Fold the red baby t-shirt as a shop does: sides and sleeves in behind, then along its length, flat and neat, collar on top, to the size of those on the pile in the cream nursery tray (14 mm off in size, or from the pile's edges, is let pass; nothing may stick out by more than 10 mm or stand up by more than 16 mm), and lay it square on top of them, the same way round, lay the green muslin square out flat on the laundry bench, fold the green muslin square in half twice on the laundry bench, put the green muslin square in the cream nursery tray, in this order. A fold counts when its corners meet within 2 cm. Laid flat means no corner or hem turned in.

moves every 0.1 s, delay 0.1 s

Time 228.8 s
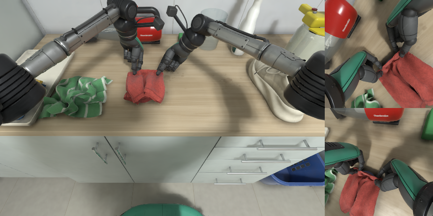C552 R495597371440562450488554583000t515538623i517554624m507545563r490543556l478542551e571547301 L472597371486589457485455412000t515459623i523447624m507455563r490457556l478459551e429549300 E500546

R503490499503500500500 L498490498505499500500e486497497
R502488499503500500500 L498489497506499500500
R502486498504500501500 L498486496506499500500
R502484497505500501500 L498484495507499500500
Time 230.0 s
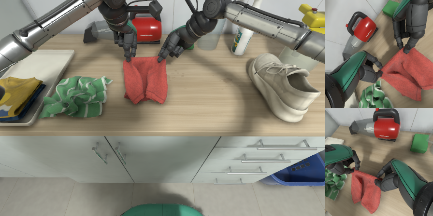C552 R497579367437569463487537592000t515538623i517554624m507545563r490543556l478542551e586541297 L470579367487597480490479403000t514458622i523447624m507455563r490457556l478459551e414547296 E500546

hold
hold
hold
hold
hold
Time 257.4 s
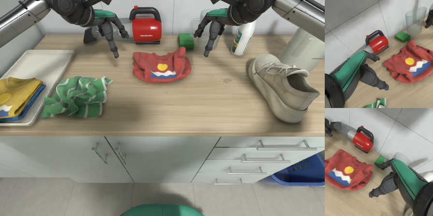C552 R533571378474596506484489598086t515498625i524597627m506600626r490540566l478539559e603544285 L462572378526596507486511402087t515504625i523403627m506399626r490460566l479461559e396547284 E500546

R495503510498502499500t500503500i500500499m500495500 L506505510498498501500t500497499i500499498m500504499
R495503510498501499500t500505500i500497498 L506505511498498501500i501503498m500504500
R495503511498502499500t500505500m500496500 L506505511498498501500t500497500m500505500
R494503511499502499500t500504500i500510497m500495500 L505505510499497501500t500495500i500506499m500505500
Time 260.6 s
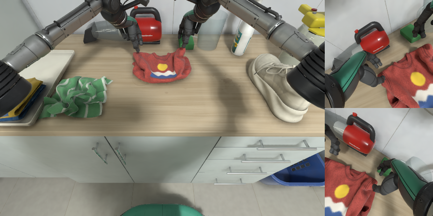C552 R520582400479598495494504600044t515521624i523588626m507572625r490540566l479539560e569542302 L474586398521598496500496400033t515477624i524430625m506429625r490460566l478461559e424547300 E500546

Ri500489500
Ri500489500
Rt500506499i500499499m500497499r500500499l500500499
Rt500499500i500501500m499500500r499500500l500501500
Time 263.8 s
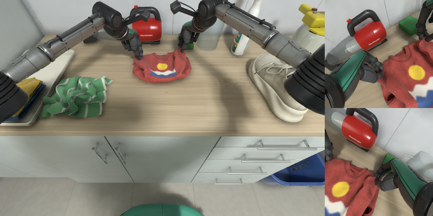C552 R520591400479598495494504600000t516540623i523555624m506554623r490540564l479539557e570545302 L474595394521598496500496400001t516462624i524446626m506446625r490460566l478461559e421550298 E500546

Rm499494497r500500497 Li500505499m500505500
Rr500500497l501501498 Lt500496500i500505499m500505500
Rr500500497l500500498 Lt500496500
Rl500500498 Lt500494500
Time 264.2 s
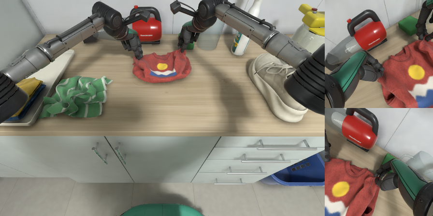C552 R520591400479598495494504600000t515541622i524555624m506554624r490540561l479540555e570545302 L474595394521598496500496400000t515460625i524451625m506451626r490460566l478461559e421550298 E500546

Rr500501497l500500498 Lt500493499
Rl500501498 Lt500493499
Lt501491496i498505498m499506497r500500499
R500497498r499501499l500501499 L500496499t502484493i496509496m499510495r500500497l501500498
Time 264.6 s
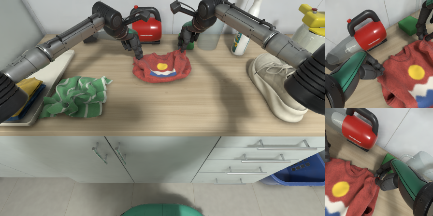C552 R520591400479598495494504600000t515541622i524555624m506554624r491541558l479540552e570545302 L474595394521598496500496400000t515459626i525451625m507451627r490460566l478461559e421550298 E500546

R501493496r499501499l500501499 L500492498t502478490i495511495m498512493
R503490495501500500500 L499488498501499500500r500500497l501500497
R503488493r500501499l500501499 L499485497t502478491r500500497
R503487493501500500500r500502499 L499484497501500500500i498511495r500500497l501500498
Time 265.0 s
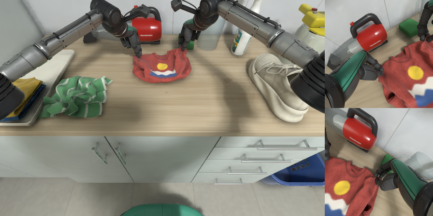C552 R520588398479598496494503600000t515541622i524555624m506554624r490542557l478541551e572544301 L473591394521598497501496400000t515458625i522452625m508452626r490460563l479460557e420550298 E500546

R502486493 L499483497502501500500r500500497l500500498
R503486493501500500500 L499483497r500500497l500500498
R503486493 L499484497501500500500t500497499i500498500m498498499r500499499l500499499
R502488493501500500500 L500486498r500499502l500500501
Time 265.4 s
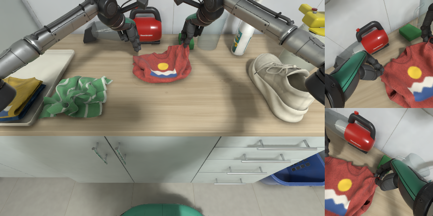C552 R522582396479598498495501600000t515541622i524555624m506554624r490543556l478542551e578543300 L473584392521598499500499400000t515458625i524452625m508452626r490460559l479460554e417548297 E500546

R502490494 L500488498501500500500t500496499r500499504l500500503
R501493497 L500492498t501491497i499504499m499504498r500499500l501500500
R501497499 Lt500495499i499503500m500502499r500499498l500499498
Ll500499498
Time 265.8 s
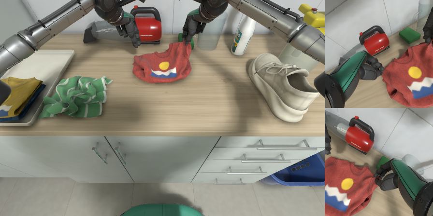C552 R522578394479598499495500600000t515541622i524555624m506554624r490543556l478542551e581542299 L473580392521598500500500400000t515457624i524449626m506450625r490459561l479460555e416546297 E500546

Lt500498499i500502499m500501499r499500500l500500501
Lt501499499i500501500r500500502l501501503
L500499500t501498499m500501500r500501504
Lt501497499m500501500l500501502
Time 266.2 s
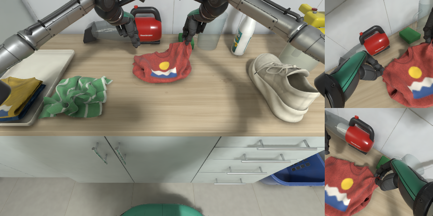C552 R522579394480598498495501600000t515541622i524555624m506554624r490543556l478542551e581542299 L473580392521598500500500400000t515459625i524451625m506450625r490459561l479460556e416546297 E500546

Lt501496499
hold
hold
Lt500497499
hold
hold
hold
hold
Lm500501499
hold
hold
hold
hold
hold
hold
hold
hold
hold
Lt501496499r500500499
hold
hold
hold
Lt500497499
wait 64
L501500502499499501500
L502501504498499502500i500499500r500500501
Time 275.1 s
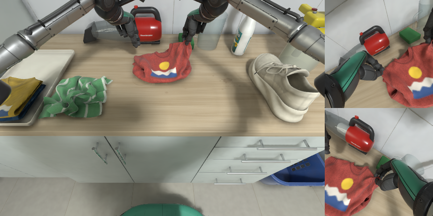C552 R522579394480598498495501600000t515541622i524555624m506554624r490543556l478542551e581542299 L473580392521598500500500400000t515458625i524450626m506449625r490460563l478461557e416546297 E500546

L503502505498500502500t500502499i501495500m500497500r500500502l501500501
L503502505498499502500i500496500m500498500l501500502
L503503506498499503500t500508499i501492500m500492500r500500502
L503504507498499503500t501502500i501492501m500498500
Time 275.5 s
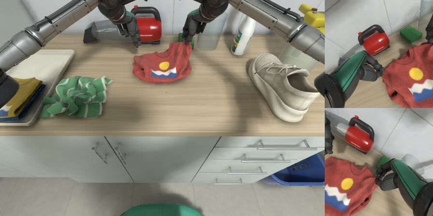C552 R522579394480598498495501600000t515541622i524555624m506554624r490543556l478542551e581542299 L474581394518598497501496400000t514460624i523450626m506448625r490460564l479461558e421545299 E500546

L503504506497499503500t501506501i500491500m500493500r500500501l500500501
L503505506497499503500t500502501i500496499m500497500
L503506505497499503500t500507500i500493499m500492500
L502507504497499503500t500502500i500498499m500498500
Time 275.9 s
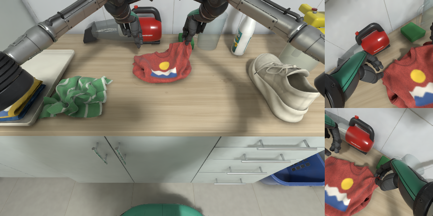C552 R522579394480598498495501600000t515541622i524555624m506554624r490543556l478542551e581542299 L475583397514599493503492400009t515465624i524441626m506441625r490460566l479461560e428543301 E500546

L502507503497499503500t500506500i500494500m500494500
L501507502497498503500t500507500i500493500m500493500
L501508501
L500509500500500501500
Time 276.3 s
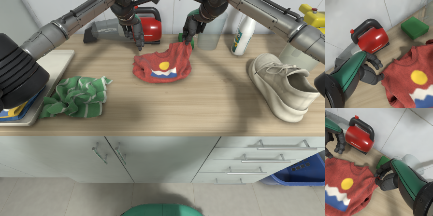C552 R522579394480598498495501600000t515541622i524555624m506554624r490543556l478542551e581542299 L476586398510599488505487401021t515471624i524435625m506435625r490460566l479461560e435542303 E500546

L500510500
L499510500
L500511500
L500511499
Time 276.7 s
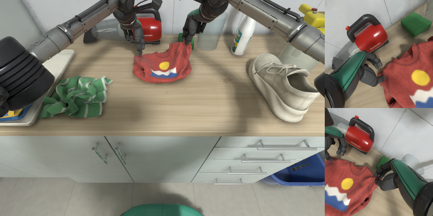C552 R522579394480598498495501600000t515541622i524555624m506554624r490543556l478542551e581542299 L476591398509599487505487401029t515475624i524431625m506431625r490460566l479461560e436544303 E500546

L501510499
L500509500
L500509500
L500508500
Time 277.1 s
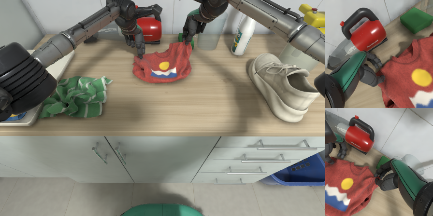C552 R522579394480598498495501600000t515541622i524555624m506554624r490543556l478542551e581542299 L476596398509599487505487401029t515475624i524431625m506431625r490460566l479461560e436546303 E500546

hold
hold
hold
hold
L500501499501500500500
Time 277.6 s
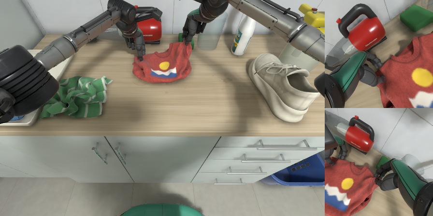C552 R522579394480598498495501600000t515541622i524555624m506554624r490543556l478542551e581542299 L476598398509599487505487401029t515475624i524431625m506431625r490460566l479461560e437546302 E500546

L500502499502500500500t500499500i500502500m500502500
L500501499502500500500t500495500i499501500e493499499
L500500498t500498500i500501500
L500499498499500500500t500498500i500501500m500501500
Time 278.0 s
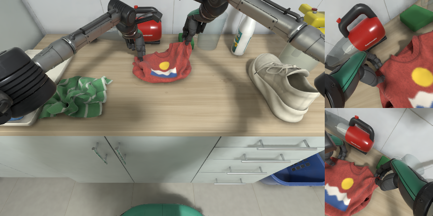C552 R522579394480598498495501600000t515541622i524555624m506554624r490543556l478542551e581542299 L476598398509599490506489401027t515474624i524432625m506432625r490460566l479461560e435547302 E500546

L500500498t501491498i500505499m500505499r500500498l500500498
L500500498499500500500t501484495i499509498m500508497r500500497
L500500498498500500500t502482494i499509498m499509497l501500497
L500500498498500500500t501487496i499507499m499507498r500500497l501499497
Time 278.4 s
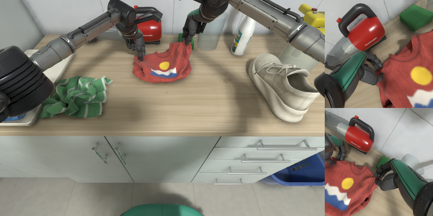C552 R522579394480598498495501600000t515541622i524555624m506554624r490543556l478542551e581542299 L476598397509599488506488401013t516465623i523437624m506437624r490460564l479461558e434547302 E500546

L500499498498500500500i499505499r500500497
L500500498497500500500t500496499m500504499l500500498
L500500498497500500500t500495499i499505499m500504499r500500497l500500498
L500500498497500500500l500500498
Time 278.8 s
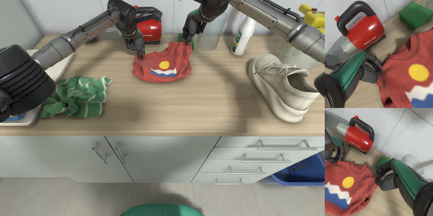C552 R522579394480598498495501600000t515541622i524555624m506554624r490543556l478542551e581542299 L476598396509598485506484401000t517455620i523441624m505443622r490460561l479460555e436546302 E500546

L500499498496500500500t500494498i500506498m500504499r500499497l500499498
L500499499495500499500t500493498i500507498m500505499l500499498
L500500499495500500500l500499498
Lt500492497i499507498r499499498
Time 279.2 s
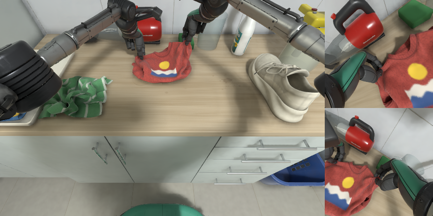C552 R522579394480598498495501600000t515541622i524555624m506554624r490543556l478542551e581542299 L476598395510597479505478403000t517455620i523442624m506444623r490459558l479459553e440544303 E500546

Lt500491497i499508498m500506498l500499499
Lr500499499
Lr500498499
Lt500490496i498508497m500506497
Lt500489496i498509497m500507497
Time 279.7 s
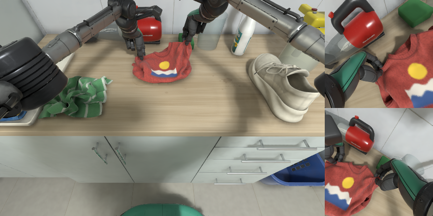C552 R522579394480598498495501600000t515541622i524555624m506554624r490543556l478542551e581542299 L476598395509597476506476403000t517455621i524443625m506445624r490457556l478458551e442544303 E500546

hold
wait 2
L499495499501500499500t500488495
L499491498503501498500
L497487497505501497500m499508496
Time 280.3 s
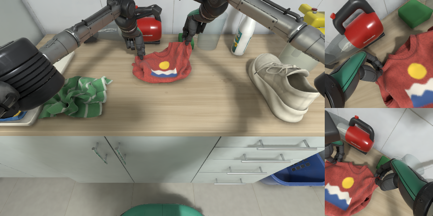C552 R522579394479598498495501600000t515541622i524555624m506554624r490543556l478542551e581542299 L476597395510597478505477403000t517455622i524443625m506445624r490457556l478458551e440544303 E500546

L497485496506501497500
L497483495506501497500
L497482496506501497500
L497482496506501497500
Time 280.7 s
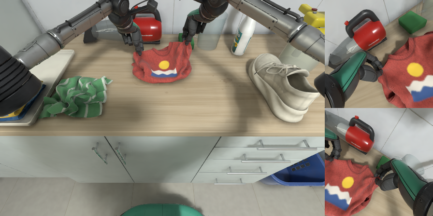C552 R522579394479598498495501600000t515541622i524555624m506554624r490543556l478542551e581542299 L475590394514598487503486401000t517455622i524443625m506445624r490457556l478458551e429545301 E500546

L497483496506501496500
L497483496505501496500
L497484496505501497500
L498486497505501498500
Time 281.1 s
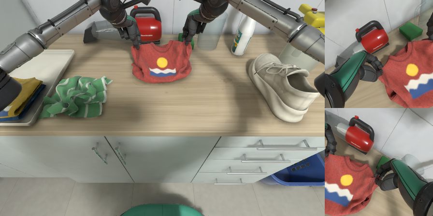C552 R522579394479598498495501600000t515541622i524555624m506554624r490543556l478542551e581542299 L474583393519598495501495400000t517455622i524443625m506445624r490457556l478458551e421546299 E500546

L499489497504501498500
L499494498e493497498
hold
hold
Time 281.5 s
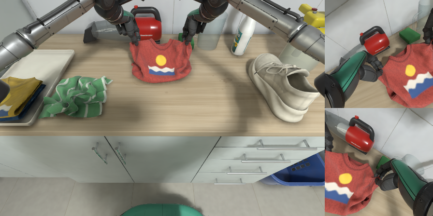C552 R522579394480598498495501600000t515541622i524555624m506554624r490543556l478542551e581542299 L473579392520598500500500400000t517455622i524443625m506445624r490457556l478458551e416546297 E500546

hold
L500499500
hold
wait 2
R502495496502500500500 L500495497502500500500
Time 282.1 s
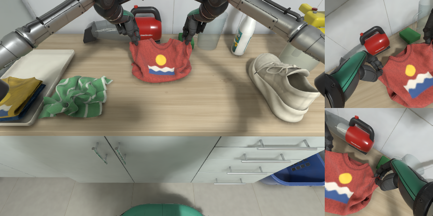C552 R522578394480598498495501600000t515541622i524555624m506554624r490543556l478542551e581542299 L473579392521598499500499400000t517455622i524443625m506445624r490457556l478458551e416545297 E500546

R503490492504500500500 L500490493504500500500
R504487489505500501500 L500487490505501500500
R505486487506500501500 L499486489506501500500
R506485487507500500500 L500484489507501500500
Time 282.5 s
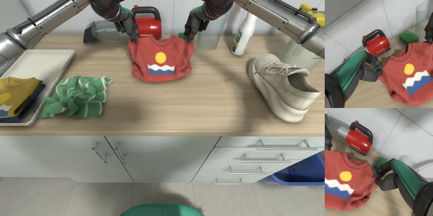C552 R524574390479598505495494600000t515541622i524555624m506554624r490543556l478542551e586542297 L473575389520598505499506400000t517455622i524443625m506445624r490457556l478458551e412545296 E500546

R506484487507501500500e520495489 L500483488507501500500
R506483487507501501500 L500482488507502499500
R506481487508500501500 L500482488507502499500
R505482486508499500500 L501482487509501500500
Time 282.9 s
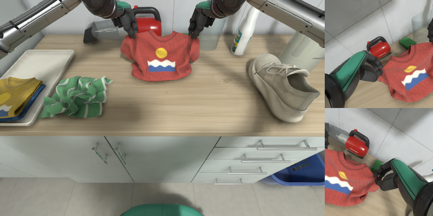C552 R527567385479596516496483598000t515541622i524555624m506554624r490543556l478542551e595541292 L473567385521596516497517401000t517455622i524443625m506445624r490457556l478458551e406545292 E500546

R505481487509499501500 L502481487510501500500
R505481487510499501500 L502481488510502499500
R505482487511498501500 L502481488510502499500
R505482488510498501500 L502481489510501499500
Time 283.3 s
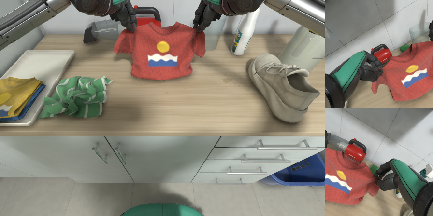C552 R529559380477593530495468595000t515542622i524555624m506554624r490543556l478542551e602541286 L474559380522593530495532405000t517455622i524443625m506445624r490457556l478458551e400545288 E500546

R505482489510499501500 L502482489510501499500e489497492
R504483491510499500500 L502484490510502499500
R503485492509498500500 L502485491509502499500
R503486492508499501500 L502486492508501499500
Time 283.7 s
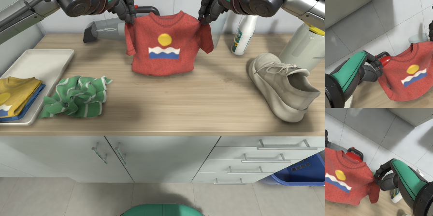C553 R531551376476587544493454588000t515542622i524555624m506554624r490543556l478542551e608541281 L474551376524587544494546411000t517455622i524443625m506445624r490457556l478458551e395544284 E500546

R503487493507499501500e509496490 L502488493508501500500
R502489494507499501500 L502489494507501500500
R502490495506499500500 L502490495505501499500
L501495497
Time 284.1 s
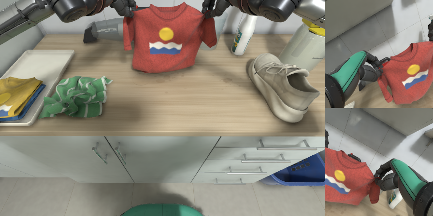C552 R532546374474581553493444583000t515542622i524555624m506554624r490543556l478542551e612540277 L476546373525581553493556417000t517455622i524443625m506446624r490457556l478458551e393545282 E500546

L500498499501500500500
hold
hold
hold
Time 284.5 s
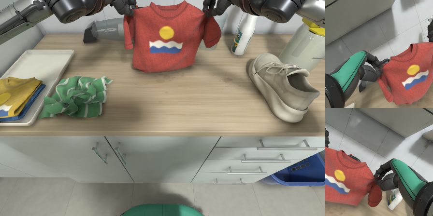C552 R532545373474580554492443582000t515542622i524555624m506554624r490543556l478542551e613540276 L476545373525580554493557418000t517455622i524443625m506446624r490457556l478458551e393545282 E500546

hold
hold
R500499500
hold
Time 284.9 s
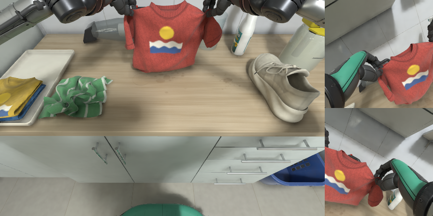C552 R532545373474580554492443582000t515542622i524555624m506554624r490543556l478542551e612540276 L476545373525580554493557418000t517455622i524443625m506446624r490457556l478458551e393545282 E500546

hold
hold
hold
hold
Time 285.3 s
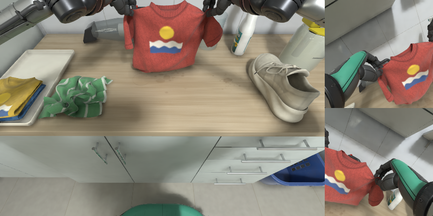C552 R532545373474580554492443582000t515542622i524555624m506554624r490543556l478542551e612540276 L476545373525580554493557418000t517455622i524443625m506446624r490457556l478458551e393545282 E500546

hold
hold
hold
hold
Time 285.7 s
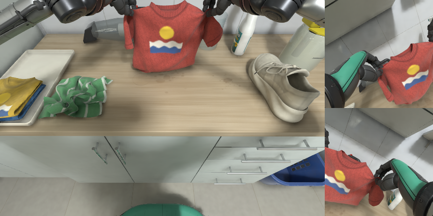C552 R532545373474580554492443582000t515542622i524555624m506554624r490543556l478542551e612540276 L476545373525580554493557418000t517455622i524443625m506446624r490457556l478458551e393545282 E500546

hold
hold
hold
hold
